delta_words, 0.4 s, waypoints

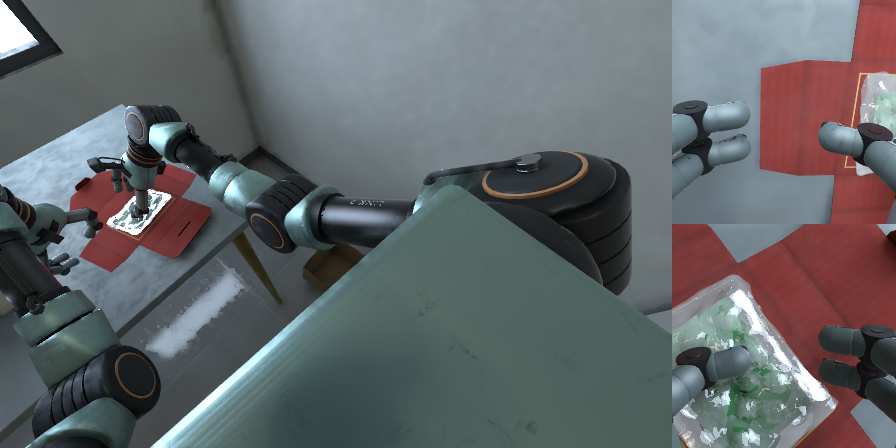R -478 539 373, -62 76 -19, -51 -21 83, 40, tips 0 -29 130, 12 28 131, -12 28 131. L -507 516 243, -13 98 15, 40 -9 91, 40, tips 0 29 130, 12 -28 131, -12 -28 130. Base. Camera 1336, 0 87 50, 100 0 0

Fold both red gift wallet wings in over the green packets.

R away 1 tipaway 0 open 1t500500500i500500500 L right 0 open 1t500500500i500500500m500500500
